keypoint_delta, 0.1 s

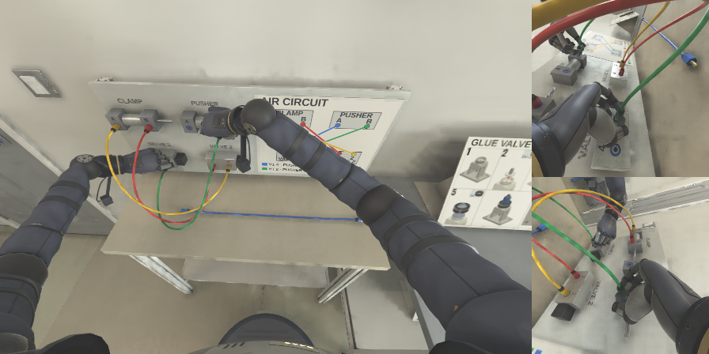R -133 392 485, -7 76 65, -99 -14 6, 3, tips 18 34 106, 18 58 108, 7 46 62, -10 43 55, -22 42 50. L -347 547 500, 30 72 63, -94 35 5, 4, tips 17 -33 107, 18 -58 108, 7 -45 63, -10 -43 56, -22 -42 51. Base. Camera 651, 0 77 64, 100 0 0

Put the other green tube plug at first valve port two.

R502499503495500501504501500t500508496i502489493m500500500r499500500l500500500 L500500504504499500495502501t500490495i502511493m500500499r500501500l500500500 B500500500
